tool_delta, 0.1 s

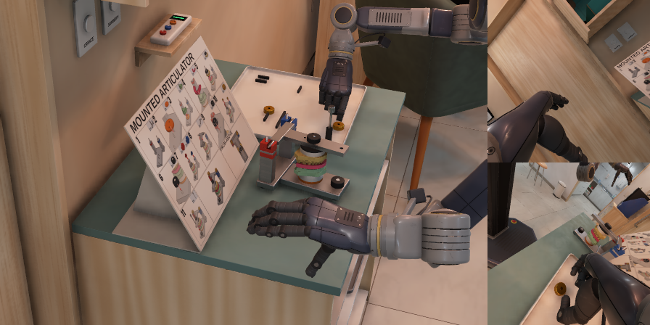R 268 1015 1729, 0 100 0, -16 0 -99, 26, tips 16 19 106, 16 75 108, 7 43 74, -10 41 66, -21 39 60. L 86 775 938, -65 74 17, 72 67 -19, 96, tips 15 12 123, 21 -106 124, 4 -106 125, -13 -107 122, -28 -104 102. Base. Camera 1054, 2 56 83, 100 -3 0

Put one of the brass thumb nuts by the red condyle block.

R499501510500500500500t499500500i501501500m500500499l500500500 L500500500500500500500 B500500500
